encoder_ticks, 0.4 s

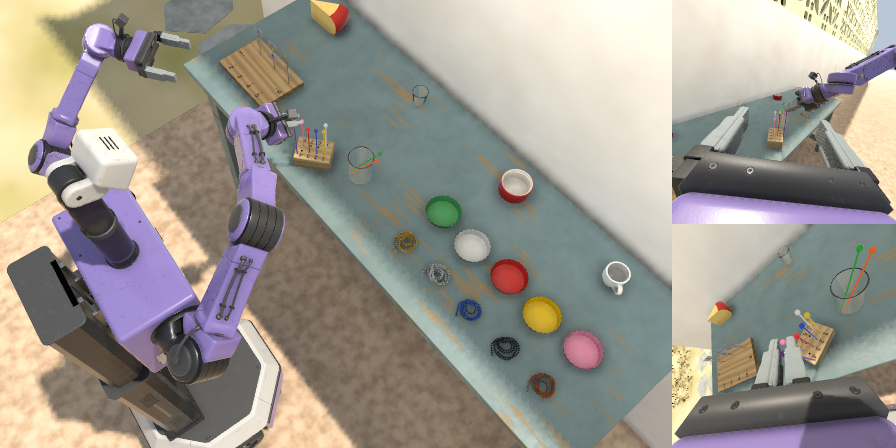R joints 129 -15 58 76 71 57 102, 574 185 221, 73 19 -65, -12 -91 -39, 10. L joints 150 128 66 114 112 84 -77, 398 430 342, 66 -75 -7, -75 -66 -6, 94. Torso joints 712. Camera 120 -680 1504, 26 38 -89, 82 -57 -1
3515,1873,2713,2916,2858,2697,3210,10,3750,3504,2803,3343,3324,3009,1173,94,712

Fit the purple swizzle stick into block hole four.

3476,1840,2698,2848,2855,2689,3191,0,3750,3504,2803,3343,3324,3009,1173,94,712
